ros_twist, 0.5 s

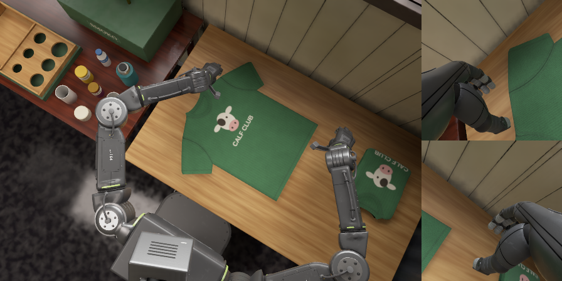R 661 -271 182, 7 -1 -100, 99 -9 7, 50, tips 13 8 104, 18 71 105, 4 71 105, -10 72 102, -24 73 91. L 666 218 103, 0 0 -100, -100 1 0, 49, tips 13 -8 105, 17 -71 106, 4 -70 105, -10 -71 102, -23 -72 92. Base. Camera 268 2 1248, 16 9 -98, 51 -86 0

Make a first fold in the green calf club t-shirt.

right_twist: {linear: {x: 0.005, y: 0.081, z: -0.106}, angular: {x: 0.01, y: 0.09, z: 0.12}}
right_gripper: {position: 0.051}
right_thumb: {thumb_x: 0.000, thumb_y: 0.000, thumb_z: 0.000}
right_index: {index_x: 0.000, index_y: 0.000, index_z: 0.000}
right_middle: {middle_x: 0.000, middle_y: 0.000, middle_z: 0.000}
right_ring: {ring_x: 0.000, ring_y: 0.000, ring_z: 0.000}
right_little: {little_x: 0.000, little_y: 0.000, little_z: 0.000}
left_twist: {linear: {x: 0.000, y: 0.001, z: 0.000}, angular: {x: 0.00, y: 0.00, z: 0.00}}
left_gripper: {position: 0.050}
left_thumb: {thumb_x: 0.000, thumb_y: 0.000, thumb_z: 0.000}
left_index: {index_x: 0.000, index_y: 0.000, index_z: 0.000}
left_middle: {middle_x: 0.000, middle_y: 0.000, middle_z: 0.000}
left_ring: {ring_x: 0.000, ring_y: 0.000, ring_z: 0.000}
left_little: {little_x: 0.000, little_y: 0.000, little_z: 0.000}
cmd_vel: {linear: {x: 0.000, y: 0.000}, angular: {z: 0.000}}
